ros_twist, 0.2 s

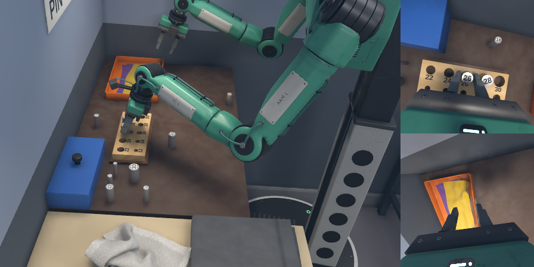R 634 -302 125, 31 6 -95, -93 -18 -31, 45. L 649 159 58, 37 6 -93, 19 -98 1, 31. Base. Camera 272 1252 899, 9 -80 -60, -98 -18 8

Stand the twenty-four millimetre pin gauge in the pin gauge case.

right_twist: {linear: {x: 0.000, y: 0.000, z: 0.000}, angular: {x: 0.00, y: 0.00, z: 0.00}}
right_gripper: {position: 0.045}
left_twist: {linear: {x: 0.000, y: -0.004, z: 0.030}, angular: {x: 0.00, y: 0.00, z: 0.00}}
left_gripper: {position: 0.031}
cmd_vel: {linear: {x: 0.000, y: 0.000}, angular: {z: 0.00}}
